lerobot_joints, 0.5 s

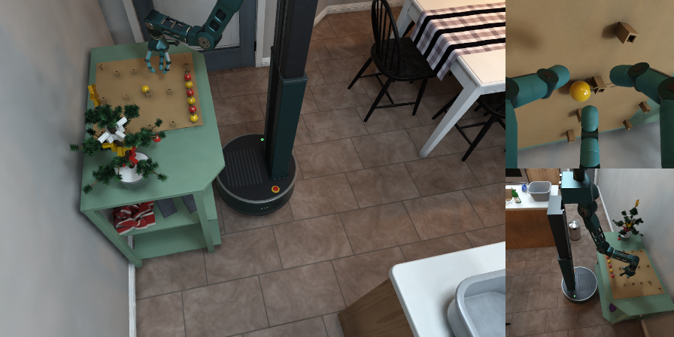R joints 34 22 76 -12 -88 -111, 457 -204 922, 17 41 -90, 17 88 43, 44, tips 0 -30 152, 26 15 152, -26 15 152. Torso joints 830. Base. Camera 288 1121 2048, -12 -52 -85, -98 20 2
{"j1.pos": 34.0, "j2.pos": 21.6, "j3.pos": 76.1, "j4.pos": -11.7, "j5.pos": -88.4, "j6.pos": -110.9, "grip.pos": 30, "thumb_x.pos": 0.0, "thumb_y.pos": -30.4, "thumb_z.pos": 152.5, "index_x.pos": 26.1, "index_y.pos": 15.1, "index_z.pos": 152.1, "middle_x.pos": -26.2, "middle_y.pos": 15.1, "middle_z.pos": 152.1, "t1.pos": 830.0, "forward.pos": 0.0, "left.pos": 0.0, "turn_left.pos": 0.0}

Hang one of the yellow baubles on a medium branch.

{"j1.pos": 18.5, "j2.pos": 21.3, "j3.pos": 74.0, "j4.pos": -26.9, "j5.pos": -72.3, "j6.pos": -110.7, "grip.pos": 30, "thumb_x.pos": 0.0, "thumb_y.pos": -30.3, "thumb_z.pos": 152.4, "index_x.pos": 26.9, "index_y.pos": 15.1, "index_z.pos": 152.2, "middle_x.pos": -26.6, "middle_y.pos": 16.0, "middle_z.pos": 152.3, "t1.pos": 830.0, "forward.pos": 0.0, "left.pos": 0.0, "turn_left.pos": 0.0}
